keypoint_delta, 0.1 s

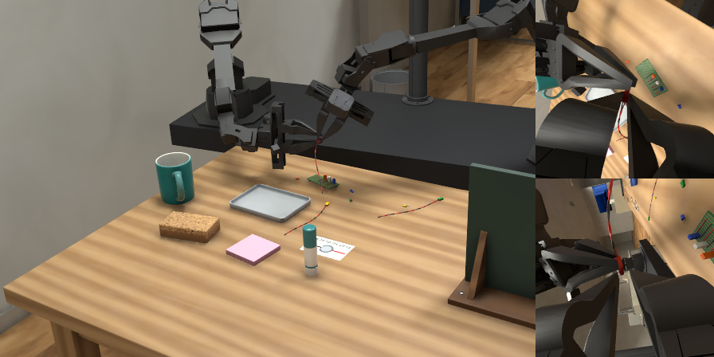R 63 683 1627, 98 2 -21, -4 100 -6, 14. L 70 671 1602, -48 88 7, 84 48 -24, 6. Camera 791, -3 43 90, 100 7 0

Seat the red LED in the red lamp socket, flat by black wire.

R500500500500495500500505500 L500498500494497503504502500
